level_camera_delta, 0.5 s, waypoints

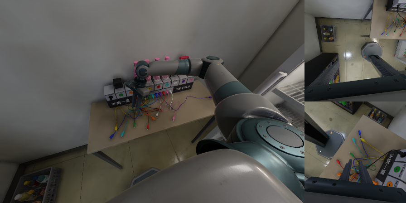R -109 531 398, -24 95 -21, -67 0 74, 27. L -583 179 23, 9 99 -9, 88 -3 47, 128. Base. Head -27 50. Camera 684, 0 76 64, 100 0 0

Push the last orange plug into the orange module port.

R573523502500388500500 L500500500500500500500 B500500500
